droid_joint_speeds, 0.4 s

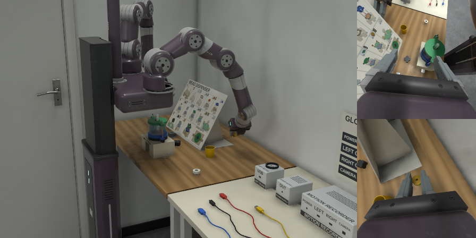R joints 6 58 51 50 79 48 28, 504 -72 95, 18 71 -68, 97 -24 0, 24. L joints 47 9 62 106 48 51 1, 240 188 250, 7 -76 -64, -100 -9 0, 94. Torso joints 867. Base. Camera -584 -1793 803, 40 87 -30, 91 -42 0

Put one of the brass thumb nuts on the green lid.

[0.00, 0.07, -0.06, -0.04, -0.04, 0.01, 0.06, 0.85, -0.05, 0.03, -0.01, -0.04, 0.02, 0.01, 0.04, 0.00, 0.000, -0.255, 0.004, 0.000]
